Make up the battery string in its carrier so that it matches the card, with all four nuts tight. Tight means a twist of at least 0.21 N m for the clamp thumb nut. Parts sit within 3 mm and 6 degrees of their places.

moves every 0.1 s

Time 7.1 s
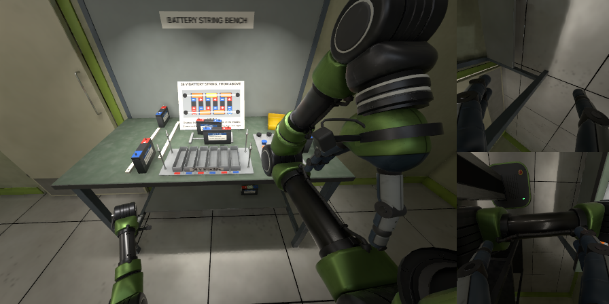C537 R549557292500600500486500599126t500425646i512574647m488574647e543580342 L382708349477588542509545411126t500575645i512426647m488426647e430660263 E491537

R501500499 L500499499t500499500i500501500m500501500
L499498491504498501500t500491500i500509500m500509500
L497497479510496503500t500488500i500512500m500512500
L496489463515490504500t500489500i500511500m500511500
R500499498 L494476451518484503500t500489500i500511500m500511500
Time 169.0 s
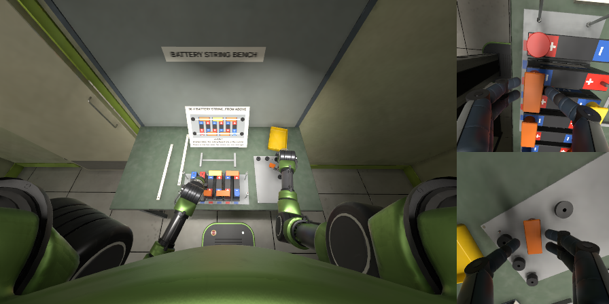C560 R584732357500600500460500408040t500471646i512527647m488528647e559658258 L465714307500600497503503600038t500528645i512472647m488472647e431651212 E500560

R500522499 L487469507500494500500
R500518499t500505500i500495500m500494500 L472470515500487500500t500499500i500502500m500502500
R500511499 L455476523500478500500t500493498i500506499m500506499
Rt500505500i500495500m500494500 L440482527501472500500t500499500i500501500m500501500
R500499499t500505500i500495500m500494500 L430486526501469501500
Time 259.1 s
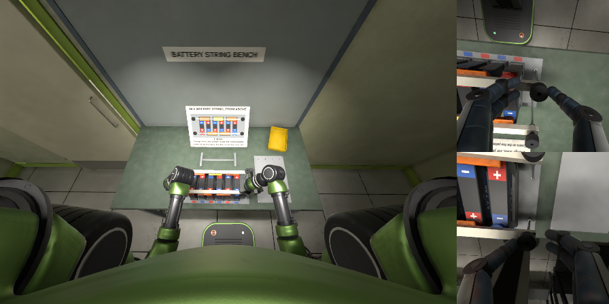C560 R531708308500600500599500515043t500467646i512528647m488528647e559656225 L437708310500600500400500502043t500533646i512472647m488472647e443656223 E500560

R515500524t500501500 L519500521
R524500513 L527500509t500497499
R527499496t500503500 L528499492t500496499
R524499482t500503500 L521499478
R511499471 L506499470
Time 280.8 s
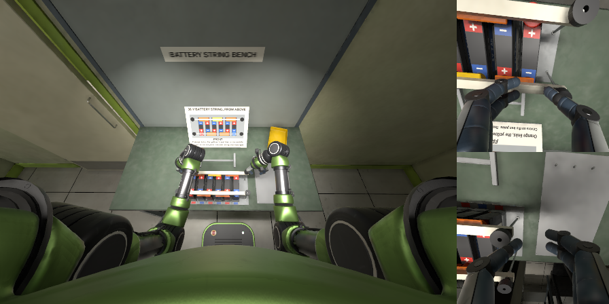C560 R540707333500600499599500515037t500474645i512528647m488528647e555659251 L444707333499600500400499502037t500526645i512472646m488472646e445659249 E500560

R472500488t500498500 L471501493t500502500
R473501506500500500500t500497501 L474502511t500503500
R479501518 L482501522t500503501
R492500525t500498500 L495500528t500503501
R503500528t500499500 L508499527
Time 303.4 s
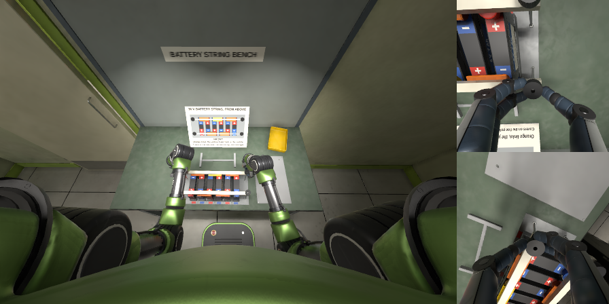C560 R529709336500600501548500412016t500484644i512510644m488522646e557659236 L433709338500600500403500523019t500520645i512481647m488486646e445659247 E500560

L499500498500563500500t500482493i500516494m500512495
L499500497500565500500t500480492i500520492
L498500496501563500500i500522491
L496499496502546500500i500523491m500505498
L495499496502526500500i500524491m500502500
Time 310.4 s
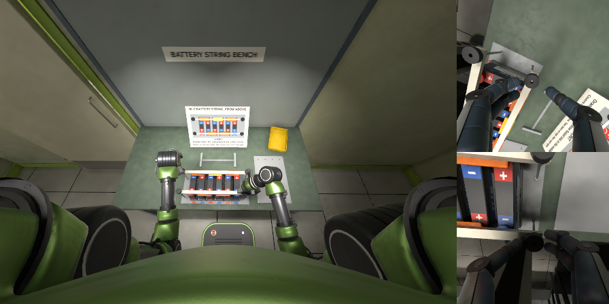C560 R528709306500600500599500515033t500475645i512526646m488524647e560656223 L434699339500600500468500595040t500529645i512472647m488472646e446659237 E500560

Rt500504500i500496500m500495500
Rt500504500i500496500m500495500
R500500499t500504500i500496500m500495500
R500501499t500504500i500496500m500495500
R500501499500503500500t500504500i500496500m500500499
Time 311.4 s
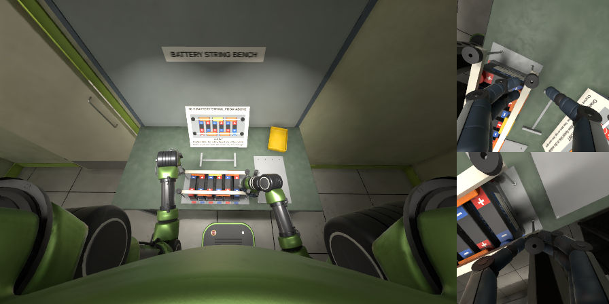C560 R528709306501600499589499455020t500482644i512517645m488520646e563654216 L434699338500600500468500595040t500529645i512472647m488472646e446659237 E500560

R500499498501552501500m500481493
R499499497501538501500i500490497m500480493
R499499496501521501500m500479492 L500499498
hold
R497499496500503500500i500494498m500478492
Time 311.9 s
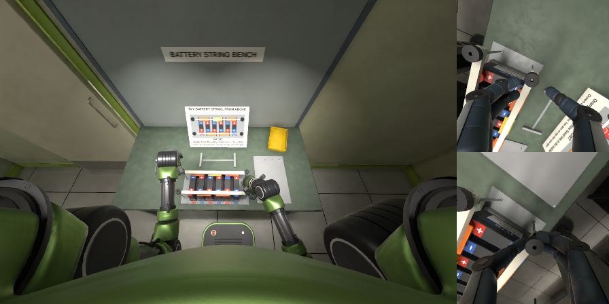C560 R528709306500600500563500423018t500482644i512513645m488521647e567652211 L433699338500600500468500595040t500529645i512472647m488472646e446659237 E500560

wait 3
Rt500513495i500496498m500483494
Rt500505498i500499499m500494498
Rt500499500i500501500m500501500
Rt500498500i500502500m500502500
Rt500497500i500503500m500503500
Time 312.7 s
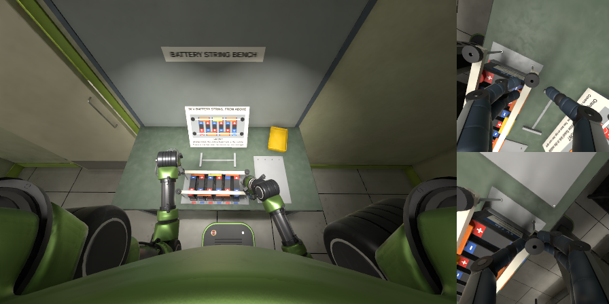C560 R528709306500600500563500422022t500481644i512515645m488523647e568652211 L434699338500600500468500595040t500529645i512472647m488472646e446659237 E500560

Rt500497500i500504500m500504500
Rt500492501i500511501m500505500
Ri500512501
hold
Ri500503500m500500499
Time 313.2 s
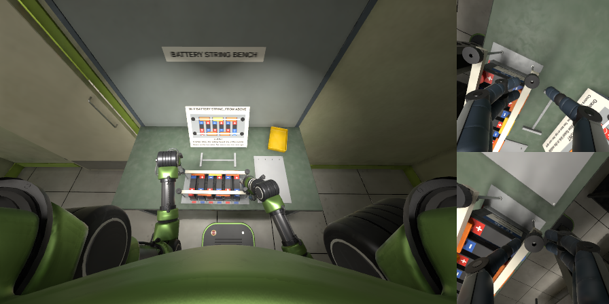C560 R528709306500600500562500422040t500472645i512528646m488528647e568652211 L434699339500600500468500595040t500529645i512472647m488472646e446659238 E500560

R500498499 L499498499t500504500i500495500m500495500
R500489499i500499500 L492494499500497500500t500510500i500490500m500490500
R502479500500501500500t500495500i500504500m500505500 L481491498500493500500
R508472507500504500500t500489500i500509500m500510500 L462490496500485500500
R517472517500508500500 L445492492500479500500
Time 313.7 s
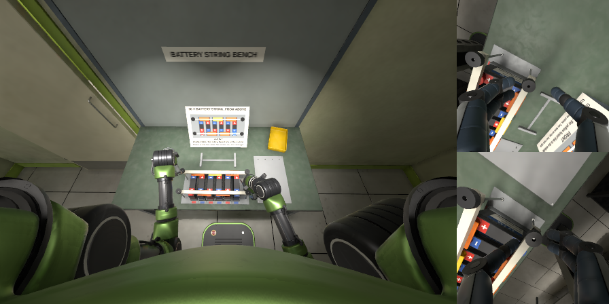C560 R529703307500600500561500421048t500467645i512532646m488532646e567652211 L427697338500600500460500592058t500538645i512463647m488463646e447659239 E500560

R532477531500514500500m500506500 L432494487500474500500
R547484542500520500500 L427497483500472500500
R559491547500523499500 L426500477500471501500
R565495547500523499500 L428502472500471501500
R570497545500521499500 L433503469500472501500
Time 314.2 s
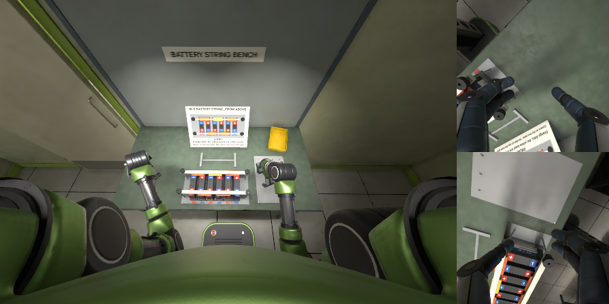C560 R547697322499600500539500408060t500461645i512537646m488537646e556656223 L399696332501600500429501571060t500539645i512462647m488462646e447659244 E500560

R572499541500520499500 L440505467499474501500
R571501537500517499500 L454506471499480501500
R567503532500515499500 L468507479499486502500
R554506525501511498500 L483505488
R539507517501507498500 L494502494500497501500
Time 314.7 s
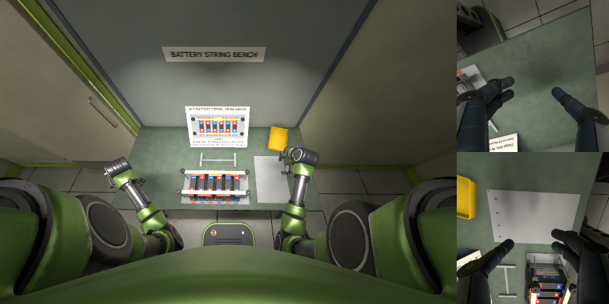C560 R580697340499600500511500401060t500461645i512537646m488537646e555659243 L376699320500600500410501544060t500539645i512462647m488462646e445659246 E500560

R521506509 L499500497
R509502503500501499500
hold
hold
hold
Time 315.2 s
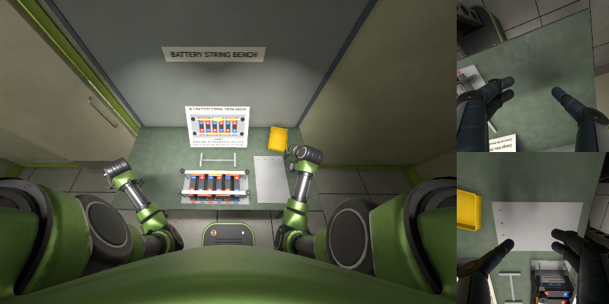C560 R585699343500600500509500400060t500461645i512537646m488537646e556659246 L376699319500600500410500543060t500539645i512462647m488462646e445659246 E500560

hold
R500500499
L500499500
hold
hold
hold
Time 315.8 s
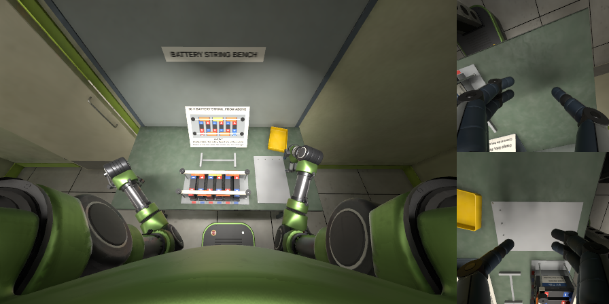C560 R585699343500600500509500400060t500461645i512537646m488537646e556659246 L376699320500600500410500543060t500539645i512462647m488462646e445659246 E500560

hold
hold
hold
hold
hold
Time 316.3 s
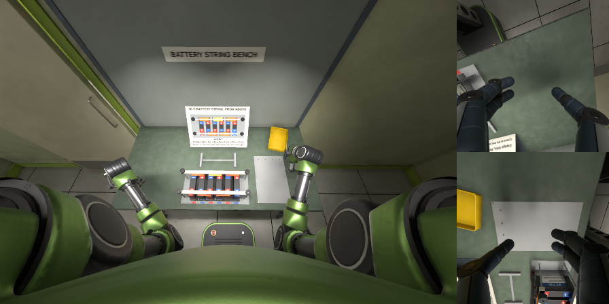C560 R585699343500600500509500400060t500461645i512537646m488537646e556659246 L376699320500600500410500543060t500539645i512462647m488462646e445659246 E500560

done
